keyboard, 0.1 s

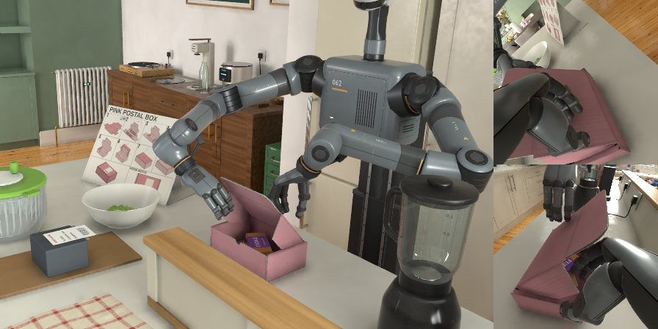R -50 596 1462, 41 87 28, 56 0 -83, 45, tips 17 16 123, 26 77 124, 6 77 124, -15 78 121. L 140 569 1380, 3 100 -4, 74 -4 -67, 30, tips 17 -23 124, 26 -70 125, 6 -70 125, -15 -71 120. Base. Camera 1644, 1 31 95, 100 -4 0

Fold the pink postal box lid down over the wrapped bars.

R> a10 r5 w2 k2 e3 j2 x1 L> ring 0 0 1
